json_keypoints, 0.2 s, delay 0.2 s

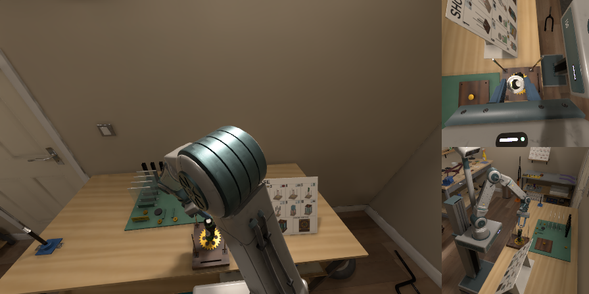R 381 167 244, 2 -50 -87, -100 -4 0, 38. Base. Camera 11 142 811, 83 -7 -55, -9 -100 0
{"arm": {"points": [378.2, 226.7, 348.5, 409.6, 168.2, 244.4, 351.8, 165.9, 244.4]}, "base": [0.0, 0.0, 0.000]}

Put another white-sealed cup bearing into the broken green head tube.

{"arm": {"points": [370.5, 223.9, 350.3, 395.3, 164.5, 246.2, 347.4, 163.7, 246.3]}}
